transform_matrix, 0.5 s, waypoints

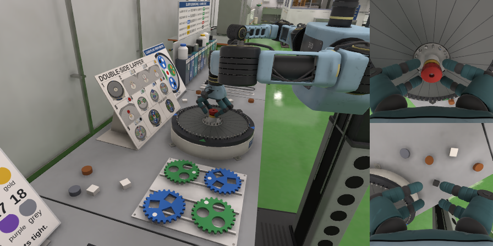R 342 -311 153, 0 1 -100, -72 -69 0, 26, tips 19 -21 109, 19 21 109, -19 21 109, -19 -21 109. L 403 -26 89, 0 0 -100, 89 -46 0, 33, tips 19 25 109, 19 -25 109, -19 -25 109, -19 25 109. Base. Camera 376 834 503, 14 -87 -47, -98 -17 3
right matrix: 0.689 -0.725 0.000 0.342 -0.725 -0.689 0.005 -0.311 -0.004 -0.003 -1.000 0.153; gripper: 0.026; thumb: 0.019 -0.021 0.109; index: 0.019 0.021 0.109; middle: -0.019 0.021 0.109; ring: -0.019 -0.021 0.109
left matrix: 0.456 0.890 -0.003 0.403 0.890 -0.456 -0.002 -0.026 -0.003 -0.001 -1.000 0.089; gripper: 0.033; thumb: 0.019 0.025 0.109; index: 0.019 -0.025 0.109; middle: -0.019 -0.025 0.109; ring: -0.019 0.025 0.109
base: 0.000 0.000 0.000

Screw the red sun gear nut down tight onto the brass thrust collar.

right matrix: 0.689 -0.725 0.001 0.342 -0.725 -0.689 0.005 -0.310 -0.003 -0.004 -1.000 0.153; middle: -0.019 0.020 0.109
left matrix: -0.703 0.711 0.000 0.403 0.711 0.703 -0.002 -0.026 -0.001 -0.001 -1.000 0.089; gripper: 0.024; thumb: 0.019 0.020 0.109; index: 0.019 -0.020 0.109; middle: -0.019 -0.020 0.109; ring: -0.019 0.020 0.109
